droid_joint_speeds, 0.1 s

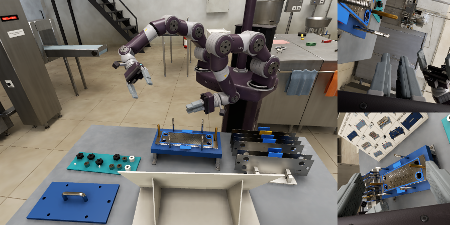R joints 11 34 27 60 -118 -72 -61, 595 -102 297, 21 82 -54, 46 -57 -68, 93. L joints -20 43 31 134 -6 -109 -90, 425 32 180, 89 -43 -15, 15 -3 99, 14. Torso joints 740. Base. Camera 1003 587 651, -54 -66 -52, -76 65 -4

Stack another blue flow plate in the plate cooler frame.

[0.00, 0.00, 0.00, 0.00, 0.00, 0.00, 0.00, 0.00, 1.30, -0.18, 0.15, 0.02, -1.76, 0.13, -1.18, 0.85, 0.000, 0.000, 0.000, 0.00]
